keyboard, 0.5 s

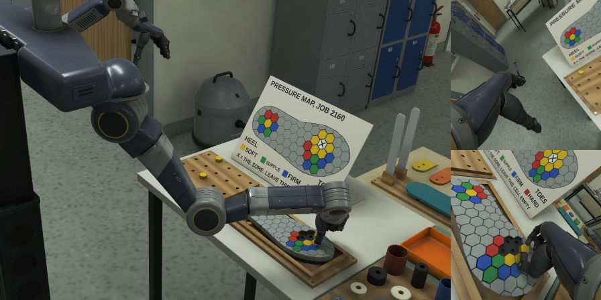R 306 961 1251, -8 100 2, 32 0 95, 8, tips 18 30 107, 18 62 109, 7 45 63, -10 43 56, -22 42 51. L -192 676 1749, 0 100 0, -76 0 -64, 96, tips 15 12 123, 21 -106 124, 4 -106 125, -13 -107 122, -28 -104 102. Base. Camera 1846, 3 49 87, 100 -6 0

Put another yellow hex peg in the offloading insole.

R> a1 r8 s2 l1 z10 thumb 0 -14 3 index -2 16 3 middle 0 0 2 ring 0 -1 2 little 0 -1 2
